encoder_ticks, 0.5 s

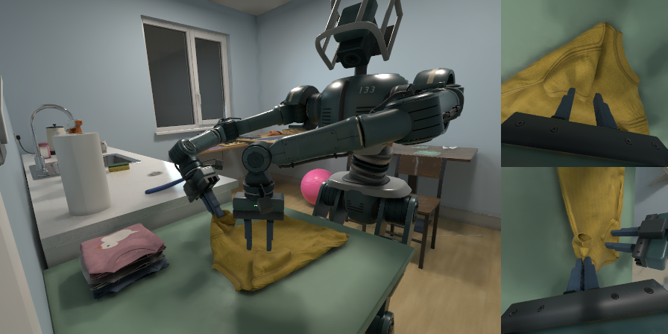R joints 73 39 -80 69 117 -70 15, 551 -142 915, -6 65 -76, -9 76 65, 3. L joints 86 6 -102 63 -87 75 96, 540 2 877, 1 -3 -100, 64 -77 3, 35. Torso joints 402. Base. Camera 897 369 1182, -66 -71 -23, -72 69 -5
2876,2487,1141,2831,3375,1248,2215,3,3028,2116,885,2759,1056,2902,3142,35,402,0,0,2048

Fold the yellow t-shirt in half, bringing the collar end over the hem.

2876,2487,1141,2831,3376,1248,2214,5,3013,2107,879,2741,1049,2888,3134,35,402,0,0,2048
